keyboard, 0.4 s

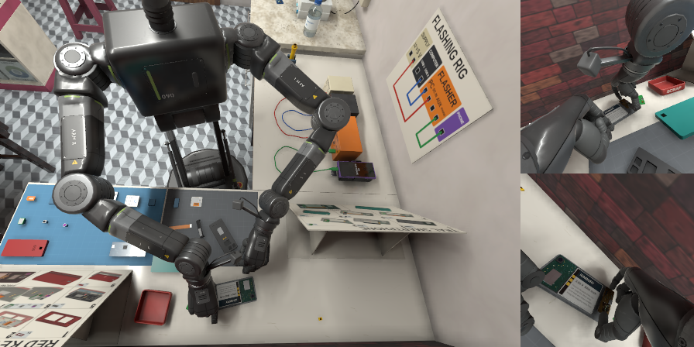R -73 812 -42, -1 100 0, 20 0 -98, 29, tips 16 17 107, 16 78 108, 7 44 65, -10 41 58, -22 42 52. L 2 772 55, -41 87 -28, 0 30 95, 0, tips 21 -44 80, 18 -48 124, 6 -43 74, -10 -41 67, -22 -38 60. Base. Camera 825, 8 90 42, 100 -9 0

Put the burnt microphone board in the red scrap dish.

R> a1 r1 w1 x15
